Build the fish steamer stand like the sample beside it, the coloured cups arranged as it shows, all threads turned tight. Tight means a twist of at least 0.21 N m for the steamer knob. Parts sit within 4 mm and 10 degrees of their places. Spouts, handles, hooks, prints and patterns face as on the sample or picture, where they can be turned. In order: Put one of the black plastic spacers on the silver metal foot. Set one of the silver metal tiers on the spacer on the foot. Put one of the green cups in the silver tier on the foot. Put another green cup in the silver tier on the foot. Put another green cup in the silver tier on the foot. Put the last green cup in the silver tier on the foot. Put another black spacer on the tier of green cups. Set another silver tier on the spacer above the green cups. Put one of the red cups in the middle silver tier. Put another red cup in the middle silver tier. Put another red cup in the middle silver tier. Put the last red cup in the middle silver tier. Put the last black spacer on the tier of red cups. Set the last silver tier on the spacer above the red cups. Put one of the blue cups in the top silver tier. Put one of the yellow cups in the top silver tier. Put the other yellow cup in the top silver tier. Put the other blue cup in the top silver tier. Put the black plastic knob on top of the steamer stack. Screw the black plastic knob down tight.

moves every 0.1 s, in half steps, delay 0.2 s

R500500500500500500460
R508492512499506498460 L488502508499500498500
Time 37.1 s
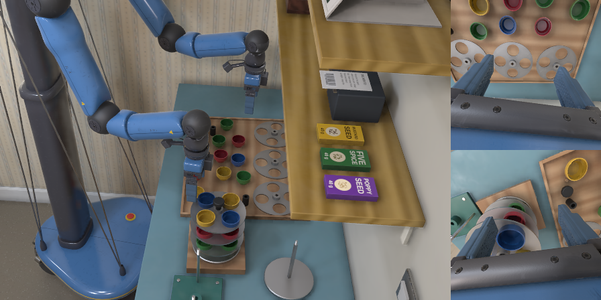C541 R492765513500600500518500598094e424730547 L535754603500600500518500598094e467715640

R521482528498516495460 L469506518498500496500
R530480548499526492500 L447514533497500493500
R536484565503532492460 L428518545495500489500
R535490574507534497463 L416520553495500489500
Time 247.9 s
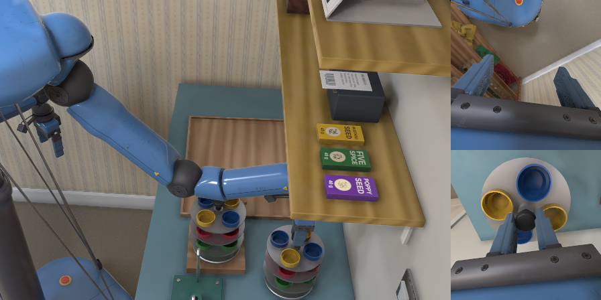C541 R561767470500600500511500599031e486728484 L364799590500600500431500572094e302739539

R500502500500608500500
R500502500500608500500
R500502500500608500500
R500502500500608500500
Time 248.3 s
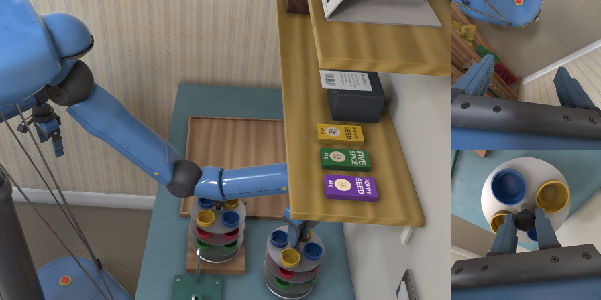C541 R561767470500600500580500559031e485728484 L364799590500600500431500572094e302739539

R500502500500608500500
R500502500500608500500
R500502500500608500500
R500502500498608499500
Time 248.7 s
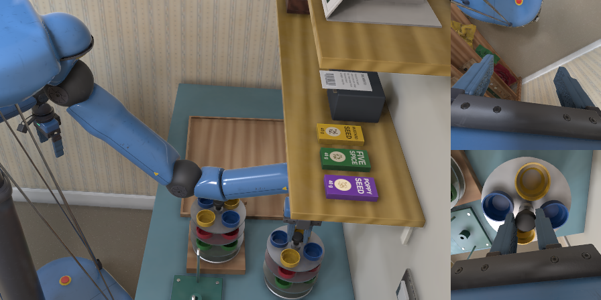C541 R561767470500600500598500481031e485728484 L364799590500600500431500572094e302739539

R500502500498606499500
R500502500500606500500
R500502500500600500500
R500502500500562500500
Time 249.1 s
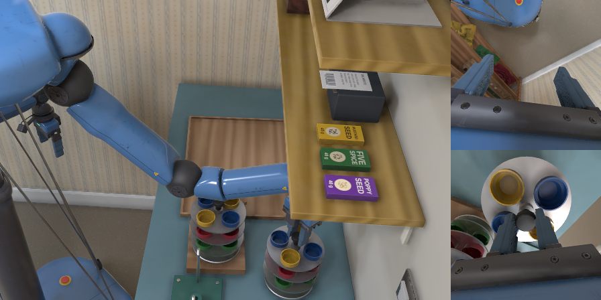C541 R561767470500600500553500415031e485728484 L364799590500600500431500572094e302739539

R500502500500522500500
hold
hold
R500500500500500500510
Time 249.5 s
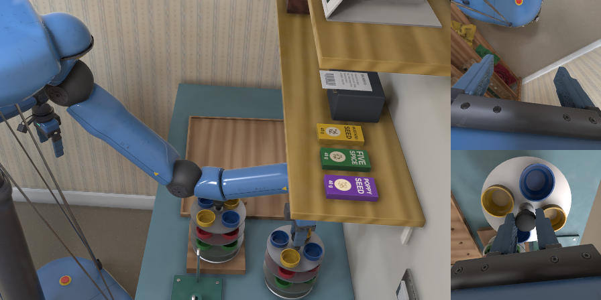C541 R561767470500600500507500400031e485728484 L364799590500600500431500572094e302739539

R500500500500500500508
hold
hold
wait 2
R500498500500492500500
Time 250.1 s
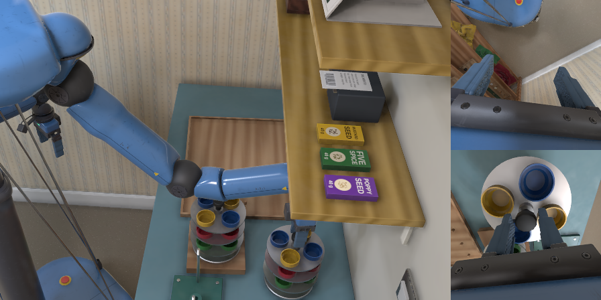C541 R561767470500600500507500400040e485728484 L364799590500600500431500572094e302739539

R500498500500454500500
R500500500500412500500
R500500500500394500500
R500500500500392500500
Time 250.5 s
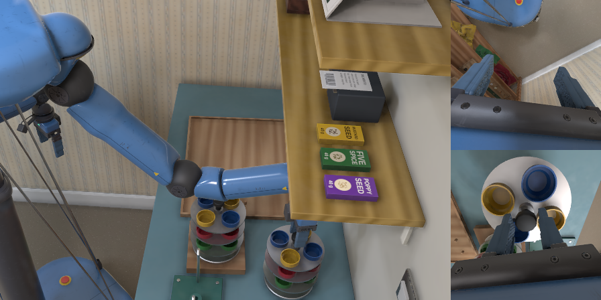C541 R561767470500600500522500402039e485728484 L364799590500600500431500572094e302739539

R498500499500392500500
R498500499500392500500
R500498500500392500500
R500498500500392500500
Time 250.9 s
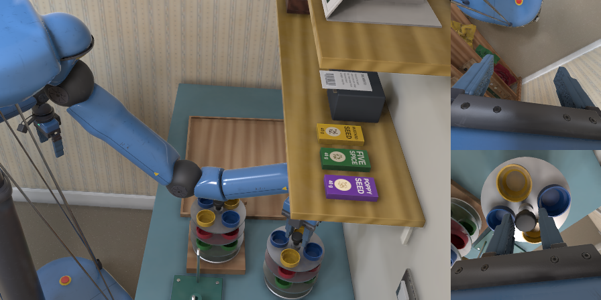C541 R561767470500600500586500449039e485729484 L364799590500600500431500572094e302739539

R500498500499392502500
R500500500499392502500
R500500500502392501500
R500500500502392501500
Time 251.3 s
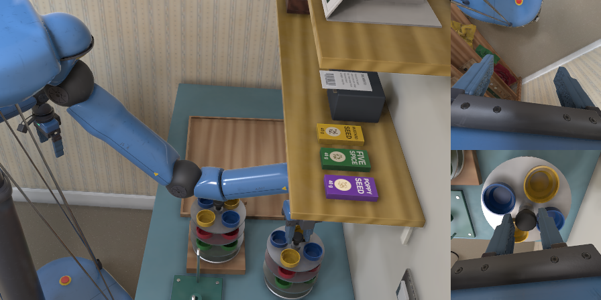C541 R561767470500600500596500529039e485728484 L364799590500600500431500572094e302739539

R500500500500392500500
R500500500500392500500
R499500502500392500500
R500498500500392500500
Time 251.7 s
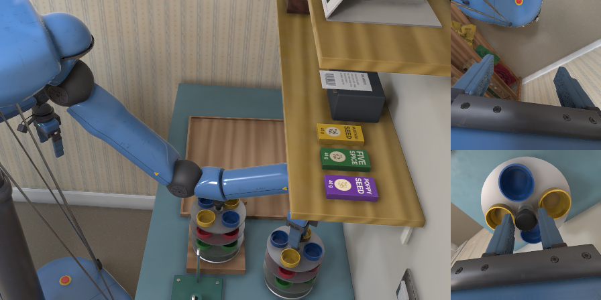C541 R561767470500600500552500585039e485728484 L364799590500600500431500572094e302739539

R498500499500390500500
R498500499500392500500
R500500500499392502500
R500498500499392502500
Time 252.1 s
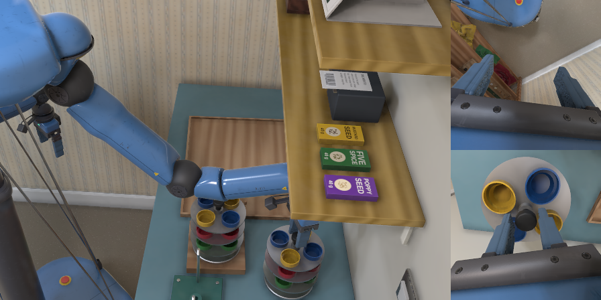C541 R561767470500600500462500593039e485729484 L364799590500600500431500572094e302739539

R500498500502392501500
R500500500502392501500
R500500500500392500500
R500500500500392500500
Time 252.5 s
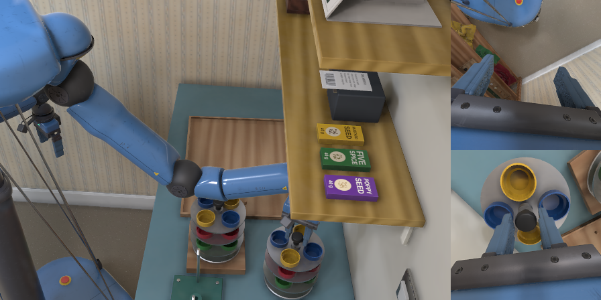C541 R561767470500600500406500535039e485728484 L364799590500600500431500572094e302739539

R500500500500392500500
R500498500500392500500
R499498502500392500500
R499500502500398500500
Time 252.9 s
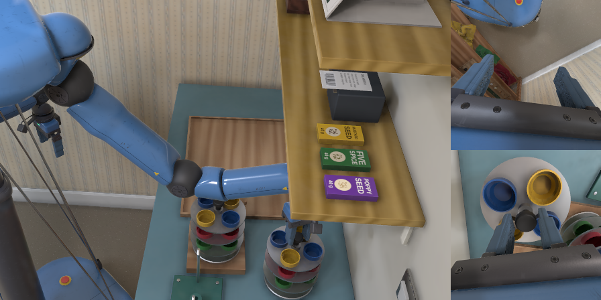C541 R561767470500600500411500455039e486728484 L364799590500600500431500572094e302739539

R500500500500438500500
R500500500500480500500
hold
R498500499500500500485
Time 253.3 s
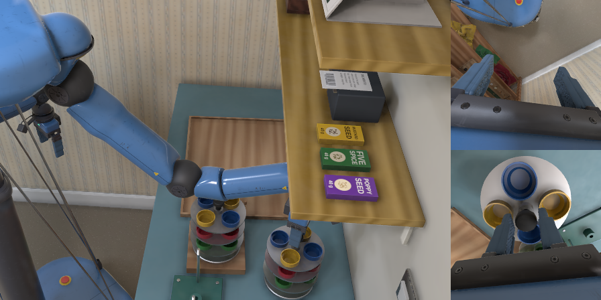C541 R561767470500600499459500409039e485728484 L364799590500600500431500572094e302739539

hold
hold
hold
hold
hold
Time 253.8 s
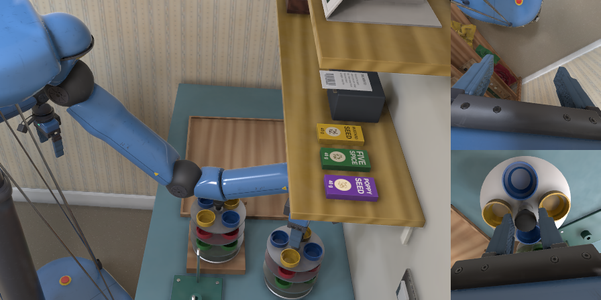C541 R561767470500600499460500408037e485729484 L364799590500600500431500572094e302739539

R500498500500508500500
R500498500500546500500
R500498500500586500504
R500498500500604500500
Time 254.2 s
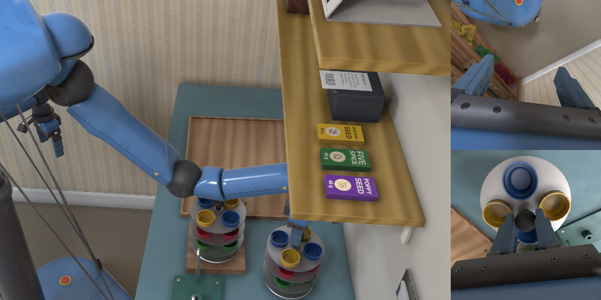C541 R561767470500600500458500409030e485729484 L364799590500600500431500572094e302739539

R500498500500608500500
R500498500500608500500
R500498500498608499500
R500498500498608499500
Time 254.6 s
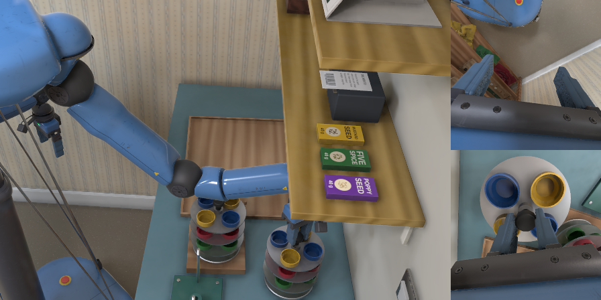C541 R561767470500600500408500460030e485728484 L364799590500600500431500572094e302739539

R500498500498608499500
R498498499499608497500
R498498499499610497500
R498498499500610500500
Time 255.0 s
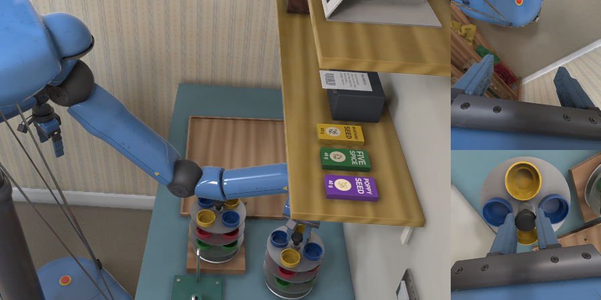C541 R561767470499600500405500531030e486728484 L364799590500600500431500572094e302739539

R498498499500608500500
R498498499498608499500
R498498499498608499500
R498498499498608499500
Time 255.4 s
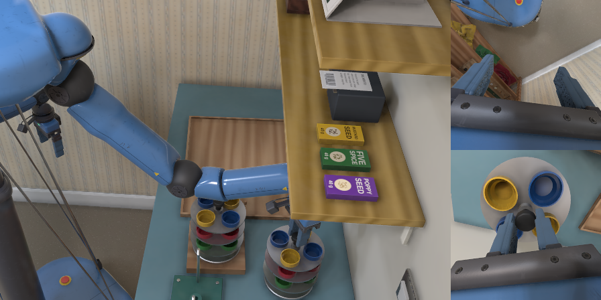C541 R561767470500600500469500595030e485728484 L364799590500600500431500572094e302739539

R498498499500608500500
R500498500499608502500
R500500500499608502500
R500498500498608499500
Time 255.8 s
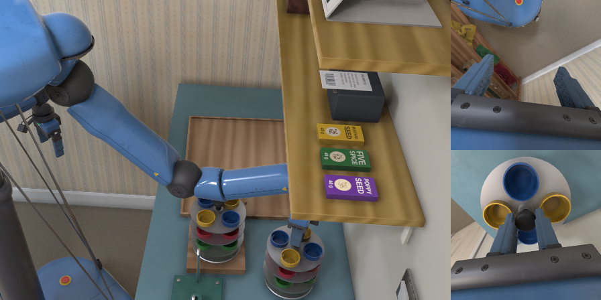C541 R561767470500600500548500587030e485729484 L364799590500600500431500572094e302739539

R500498500498610499500
R500498500500610500500
R500500500500608500500
R500500500500608500500
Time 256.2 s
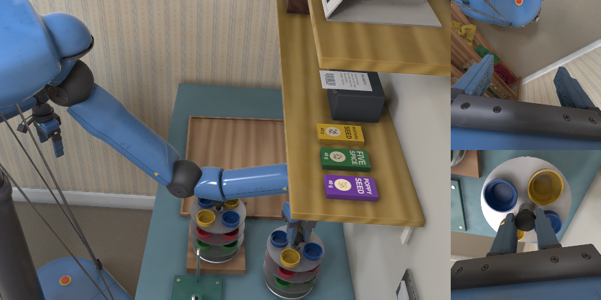C541 R561767470500600500597500523030e485728484 L364799590500600500431500572094e302739539

R500500500500608500500
R500500500500608500500
R500498500498608499500
R500498500498608499500
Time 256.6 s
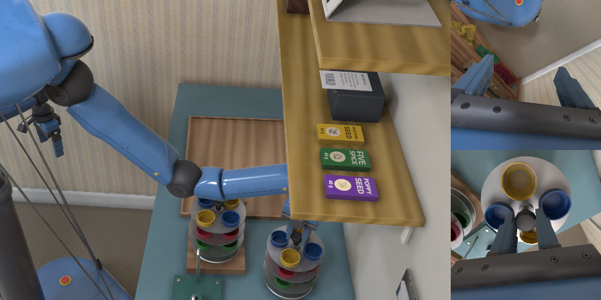C541 R561767470500600500583500444030e485728484 L364799590500600500431500572094e302739539

R500500500498602499500
R500498500498564499500
hold
hold
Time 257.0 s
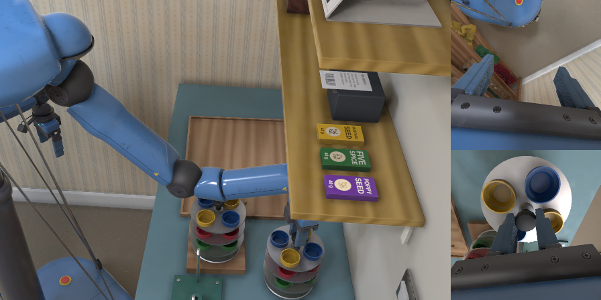C541 R561767470500600500517500401030e485728484 L364799590500600500431500572094e302739539

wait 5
R500498500500500500510
R500498500500500500508
hold
hold
hold
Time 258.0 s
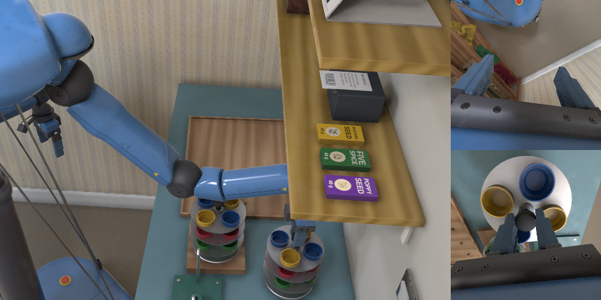C541 R561767470500600500508500400030e485728484 L364799590500600500431500572094e302739539

hold
R500500500500476500500
R500500500500432500500
R500500500500402500500
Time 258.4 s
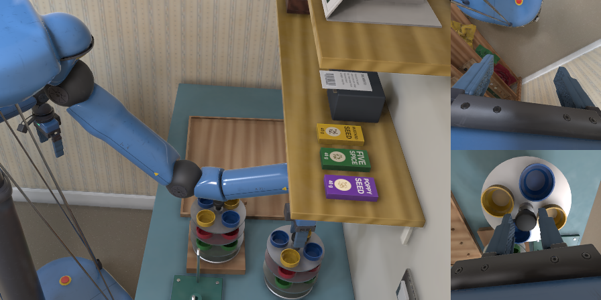C541 R561767470500600500508500400038e485728484 L364799590500600500431500572094e302739539

R500500500500392500500
R500500500500392500500
R500500500500392500500
R499500502500392500500
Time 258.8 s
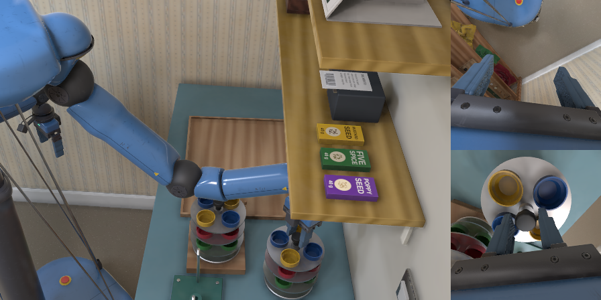C541 R561767470500600500567500426038e485728484 L364799590500600500431500572094e302739539

R497500501500392500500
R498498499500392500500
R500498500499392502500
R500498500499392502500
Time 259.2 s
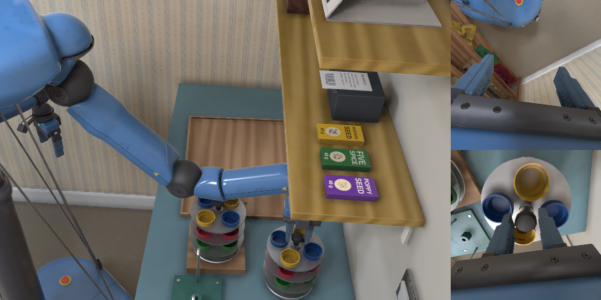C541 R561767470500600500600500499038e485729484 L364799590500600500431500572094e302739539

R500500500502392501500
R500500500502392501500
R500500500500392500500
R500500500500392500500
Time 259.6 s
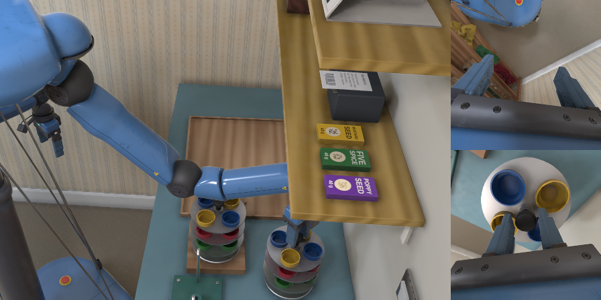C541 R561767470500600500569500573038e485728484 L364799590500600500431500572094e302739539

R500500500500392500500
R500498500500392500500
R500498500500392500500
R500500500500392500500
